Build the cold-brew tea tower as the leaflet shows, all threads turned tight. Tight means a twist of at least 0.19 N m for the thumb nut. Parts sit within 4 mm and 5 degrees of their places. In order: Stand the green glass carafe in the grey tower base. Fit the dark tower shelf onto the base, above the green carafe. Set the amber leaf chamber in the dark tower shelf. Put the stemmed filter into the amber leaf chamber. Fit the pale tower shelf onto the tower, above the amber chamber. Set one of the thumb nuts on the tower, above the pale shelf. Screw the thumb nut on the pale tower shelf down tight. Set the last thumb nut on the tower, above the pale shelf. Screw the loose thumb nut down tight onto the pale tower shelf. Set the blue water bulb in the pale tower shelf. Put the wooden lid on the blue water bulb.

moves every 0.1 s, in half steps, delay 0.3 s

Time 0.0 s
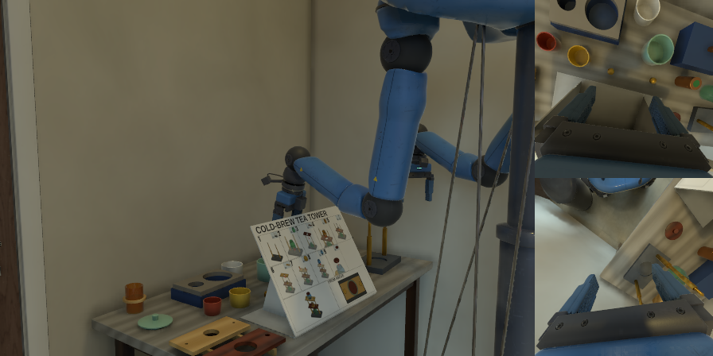C507 R630574663500600500402500481094e663540595 L514588608484597521557492582094e572556537

hold
R507496502504506502500 L500488508504500502500
R520490506511514503500 L496472522508500506500
R538482511518524505500 L493456542517502512500
R556474516527532508500 L490442563523502516500
R573466523532542514500 L490444563522500515500
R584460526536548518500 L492456551518500511500
R582458527535546520500 L496474531512502508500
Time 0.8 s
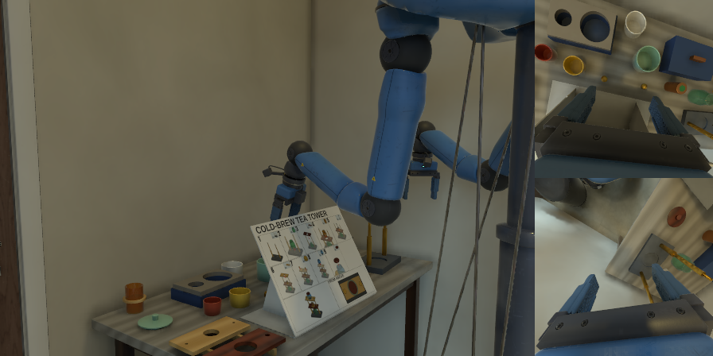C507 R635571665498599511400498495094e666543592 L513581615478593530559488580094e571556538

R576462523530540521500 L498490513
R560470518525530518500
R542478513518522513500
R524486508511514509500
R510494505
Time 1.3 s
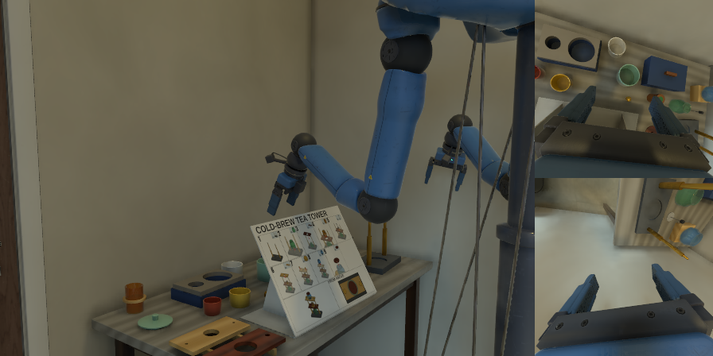C507 R657560671491590543408476531094e677550581 L511573624472587540560484578094e570555541

hold
hold
hold
B500501503
B501503511
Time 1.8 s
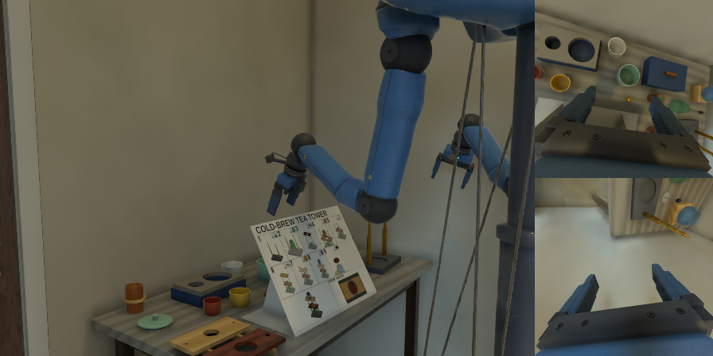C507 R662558673490586550412469537094e680551578 L511573624472587540560483578094e570555541

B503506521
B504509532
B504512541
R494500499 B505515550
B506517558
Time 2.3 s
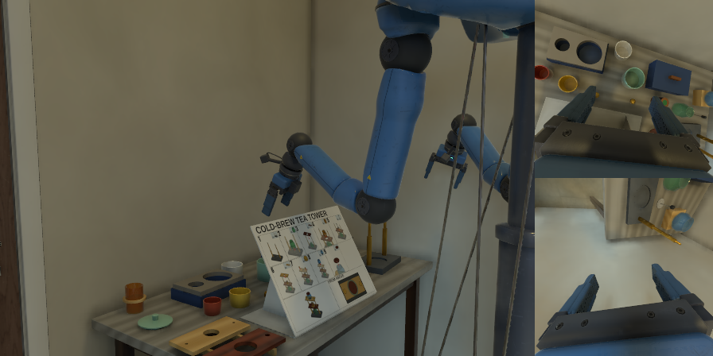C507 R653558674488586549411469532094e676551580 L505572619470587539557484581094e567555539

B507519565
B507520570
B507521574
B507522576
B507523577
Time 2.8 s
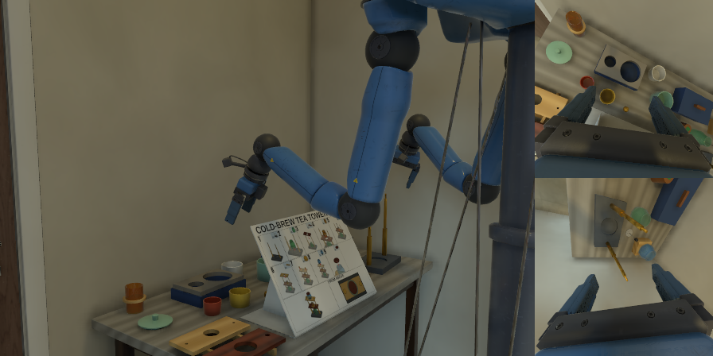C507 R608558675477586545406469512094e654551588 L476573589462587531538484591094e555555526

B507523577
B507522576
B507521572
B507519567
B506517562
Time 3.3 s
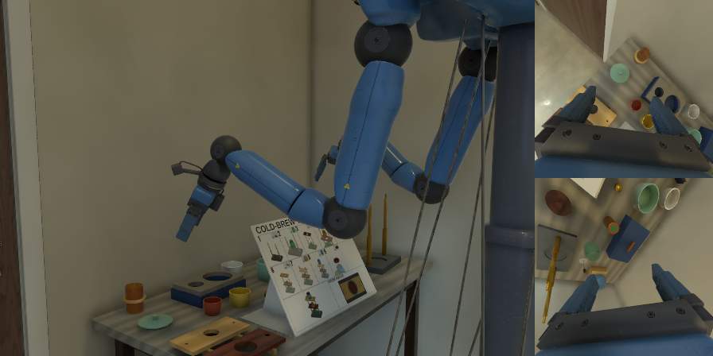C507 R550558660465586537406469484094e619551590 L449573539455587519509483598094e543555502

B505515554
B505513546
B504511537
B503508528
B502505517
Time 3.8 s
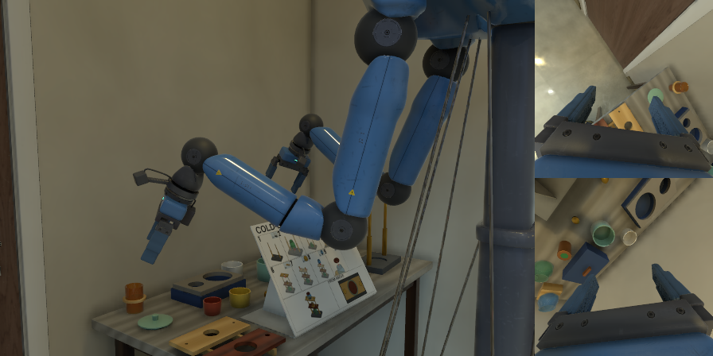C507 R508558636458586528413469462094e591551584 L439573494452587508486483598094e539555480

hold
hold
hold
hold
hold
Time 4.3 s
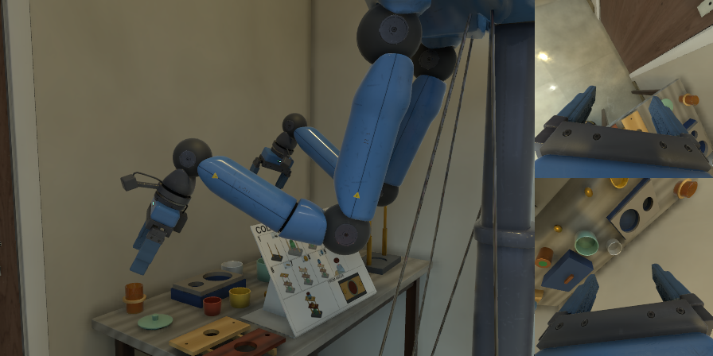C507 R496558627456586525416469456094e581551580 L438573480451587504479483596094e539555472

hold
R513508510494514503500
R529518528487530506500
R548532547480546512500
R563542561474562515500
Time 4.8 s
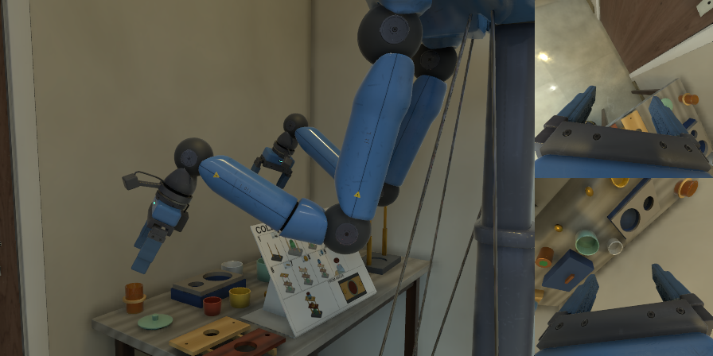C507 R497558627456586524415468457094e581551580 L438573480451587504479483596094e539555472

R572548568470574516500
R573550572467578518500
R573554576467578518500
R572554580469578518500
R572554582469578518500
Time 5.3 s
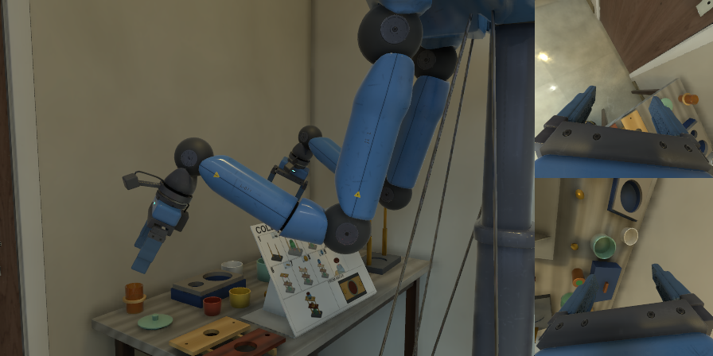C507 R512569642459587528413454517094e590554580 L438573481451587504479483596094e539555472

R572552580470578516500
R573552578470580516500
R575552576472582516500
R582552571472586515500
R587550564472588515500
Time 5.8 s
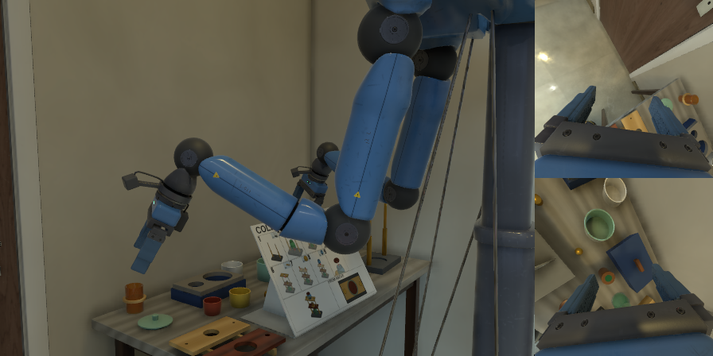C507 R532584664466589529461458582094e596554583 L438573480451587504479483596094e539555472

R591552558474590517500
R592552552476592515500
R585554543478588513500
R570558535482580512500
R545552526489562509500
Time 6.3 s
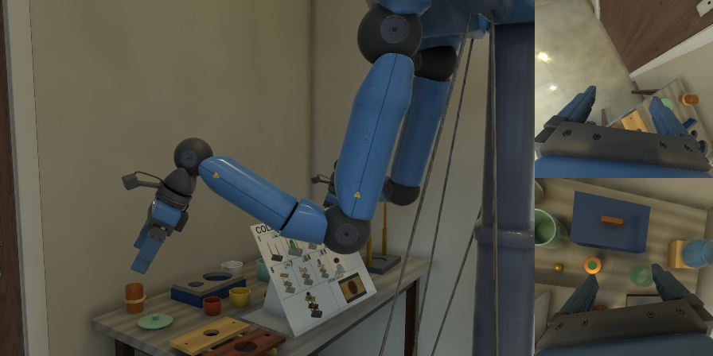C507 R556599683476593529543484589094e599553591 L438573480451587504479483596094e539555472

R522542517493540505500
R507528511498522504500
R501516506500512502500
hold
hold
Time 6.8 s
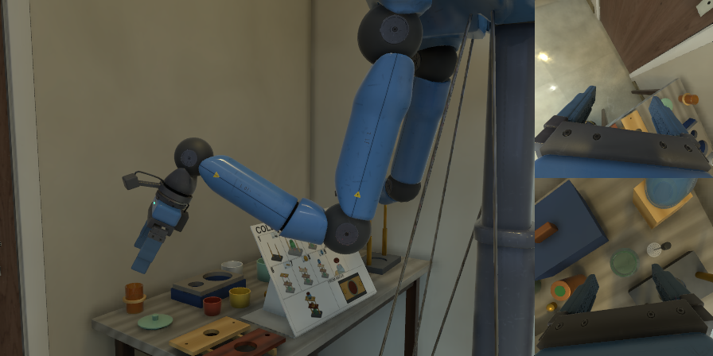C507 R570613690484595528586500551094e601551597 L438573480451587504479483596094e539555472

hold
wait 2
R498516504
R495534507
R493546509
R492552513
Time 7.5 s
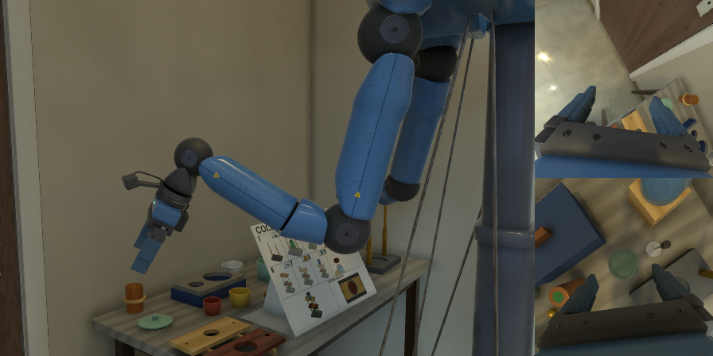C507 R570614691484594529588500548094e600551597 L438573480451587504479483596094e539555472

R492552513
R492548513
R495538509
R497526508
R498512504500500500500
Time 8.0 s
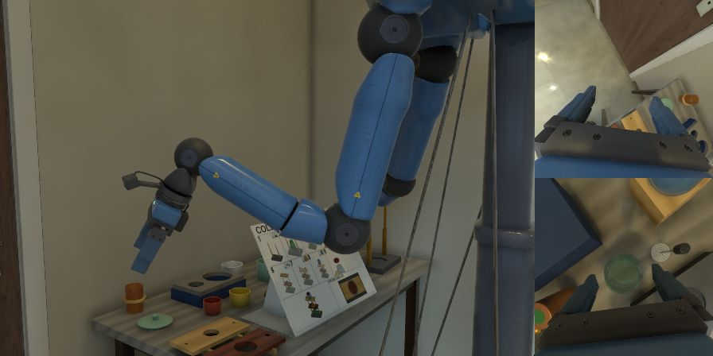C507 R568628694484595529588500548094e598547606 L438573480451587504479483596094e539555472

hold
hold
R500500500500500500467
hold
hold
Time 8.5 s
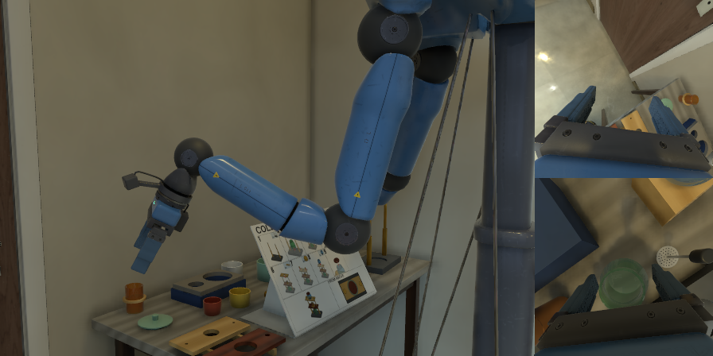C507 R567633696484595529588500548094e597545609 L438573480451587504479483596094e539555472

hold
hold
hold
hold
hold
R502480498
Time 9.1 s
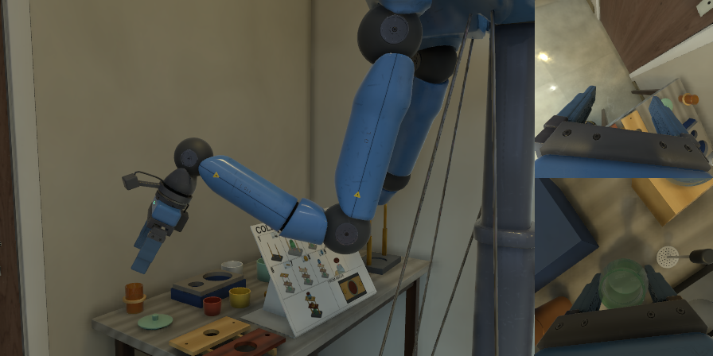C507 R567633696484595529588500548071e596545609 L438573480451587504479483596094e539555472

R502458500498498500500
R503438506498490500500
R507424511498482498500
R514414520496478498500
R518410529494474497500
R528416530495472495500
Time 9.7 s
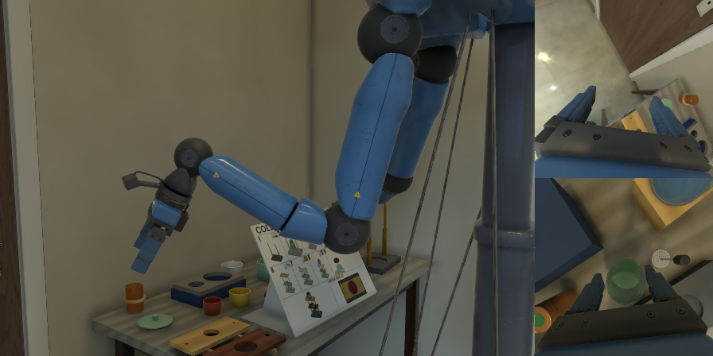C507 R568623697483595527585500553072e598546606 L438573480451587504479483596094e539555472

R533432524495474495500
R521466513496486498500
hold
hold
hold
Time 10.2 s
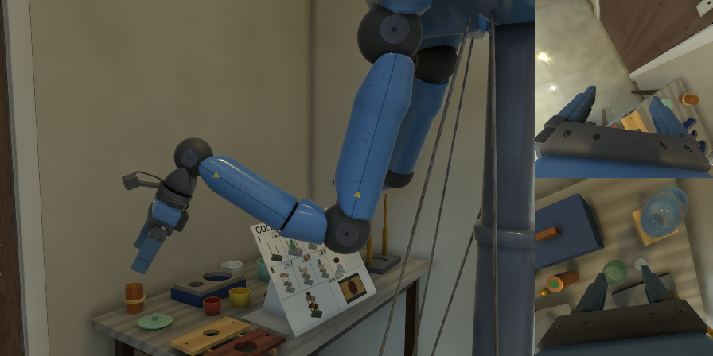C507 R574602703481596519570500571061e600543613 L438573481451587504479483596094e539555472

R500508484498508500509
R500520468496518498526
R498534453495530495500
R497540449495534495500
R497538457496526498500
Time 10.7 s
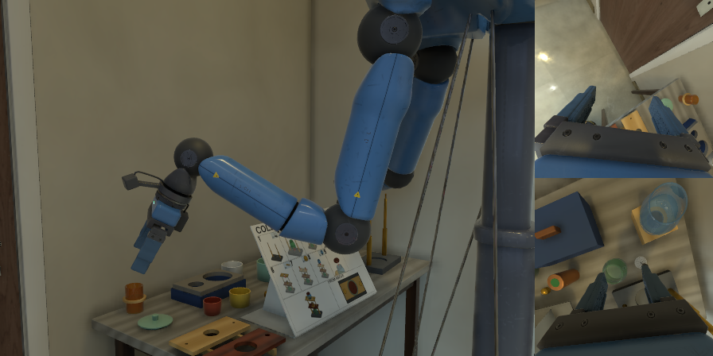C507 R574603701482597518573501568061e600543613 L438573480451587504479483596094e539555472

R498532471498518498507
R498522488
R499514496500504500500
R500506500
R500502500
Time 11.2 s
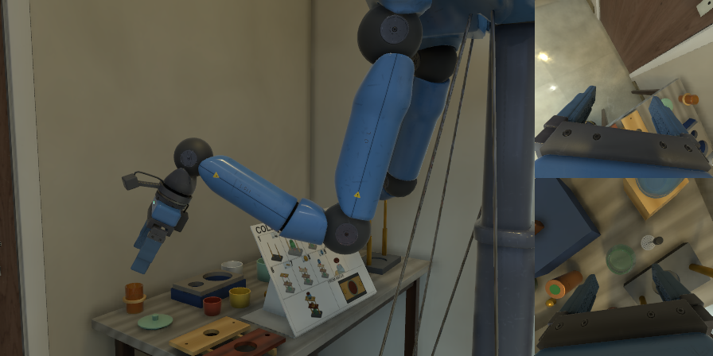C507 R573613690490598518587500549094e599548603 L438573480451587504479483596094e539555472

hold
hold
hold
R496516503
R489532509498500500500
R488544513
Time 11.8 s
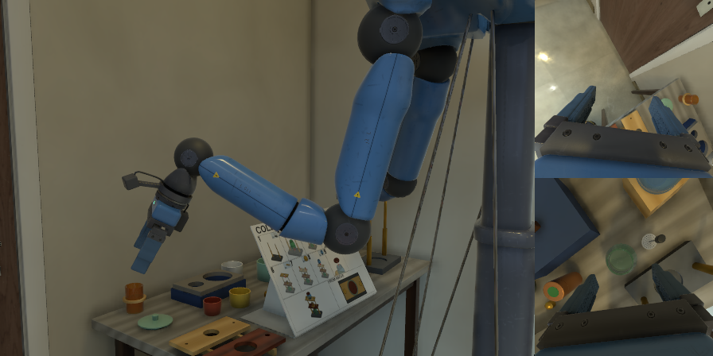C507 R573614690490598518588500548094e599549602 L438573480451587504479483596094e539555472

R490552515
R490554513
R492550513
R494538511
R495526507
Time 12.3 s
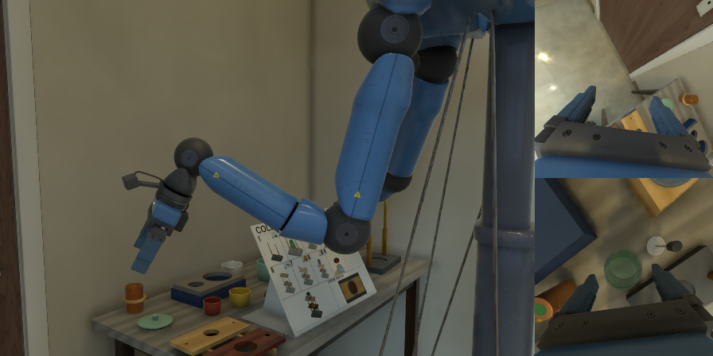C507 R570627693490598517588500548094e597544610 L438573481451587504479483596094e539555472

R498514504
hold
hold
R500498498500500500467
hold
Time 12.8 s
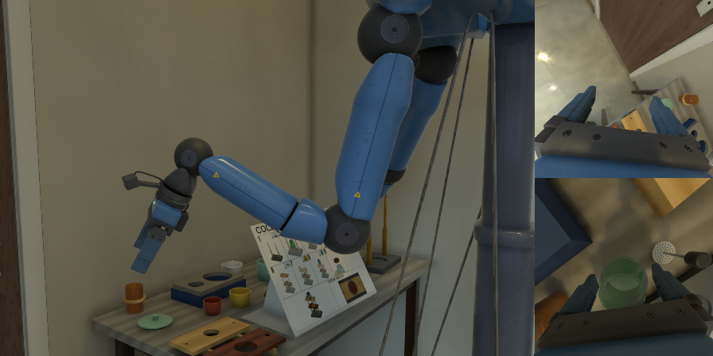C507 R569633695490598517588500548094e595540616 L438573480451587504479483596094e539555472

hold
hold
hold
hold
hold
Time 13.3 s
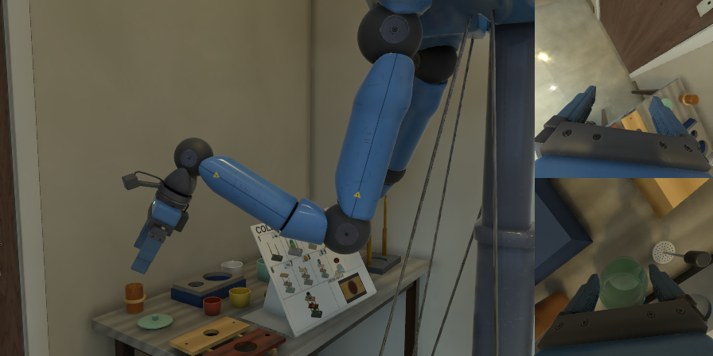C507 R569633695490598518588500548072e595540616 L438573480451587504479483596094e539555472

hold
R500480500
R502458498500496500500
R509436491496488498500
R518422482493482495500
R530426484491476493500
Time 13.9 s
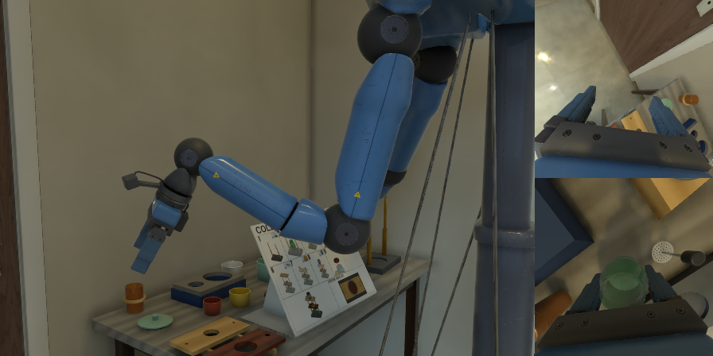C507 R569629695490598517587500549072e596542613 L438573481451587504479484596094e539555472

R545442494487476490500
R565468512487478488500
R577494526487480488500
R582514521493482493500
R580522508500486500500
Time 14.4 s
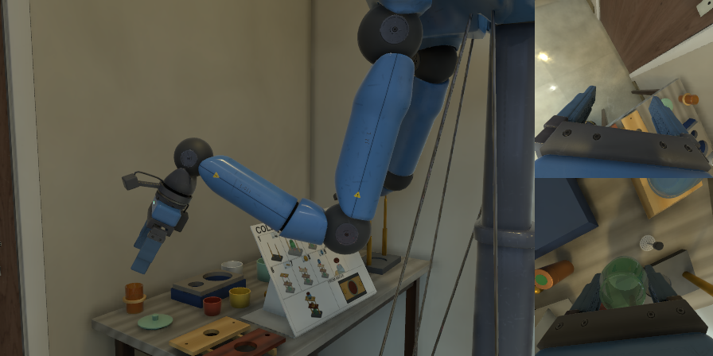C507 R580613693495600507575499566072e599544612 L438573480451587504479483596094e539555472

R570524487507490509500
R556522471510492513500
R541522467512492514500
R526524473513494512500
R514522486509496507500
